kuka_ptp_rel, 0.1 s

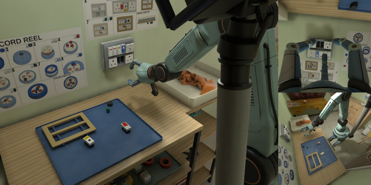R joints 1 4 125 2 -23 -67, 571 -18 173, 89 -4 -45, 22 90 37, 54, tips 0 -35 147, 30 17 147, -30 17 146. Torso joints 149. Base. Camera -199 530 663, 68 -51 -53, -59 -81 1

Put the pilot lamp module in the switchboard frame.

PTP_REL {A1 -1.38, A2 -1.28, A3 -0.43, A4 8.32, A5 5.12, A6 -12.77}
GRIP(53.7)
